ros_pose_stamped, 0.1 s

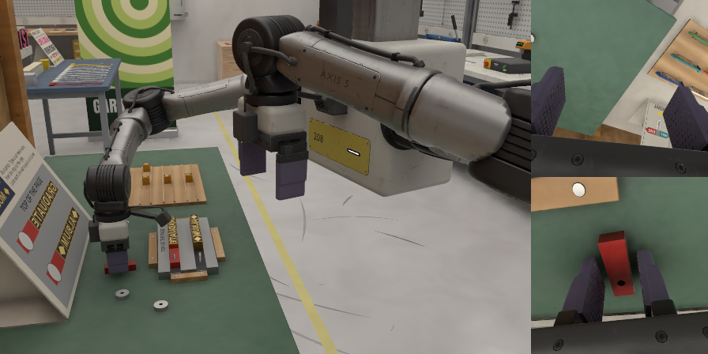R 517 -150 19, -1 0 -100, 23 97 0, 34. L 380 251 309, 0 0 -100, 0 100 0, 94. Base. Camera 706 846 551, -44 -83 -34, -88 47 0
right_pose: {position: {x: 0.5169, y: -0.1496, z: 0.0194}, orientation: {x: -0.116, y: -0.993, z: 0.000, w: 0.003}}
right_gripper: {position: 0.0338}
left_pose: {position: {x: 0.3801, y: 0.2513, z: 0.3088}, orientation: {x: 0.000, y: -1.000, z: 0.000, w: 0.000}}
left_gripper: {position: 0.0940}
base: {forward: 0.0000, left: 0.0000, turn_left: 0.000}

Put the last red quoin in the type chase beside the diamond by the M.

right_pose: {position: {x: 0.5169, y: -0.1496, z: 0.0196}, orientation: {x: -0.116, y: -0.993, z: 0.000, w: 0.003}}
right_gripper: {position: 0.0098}
base: {forward: 0.0000, left: 0.0001, turn_left: 0.000}
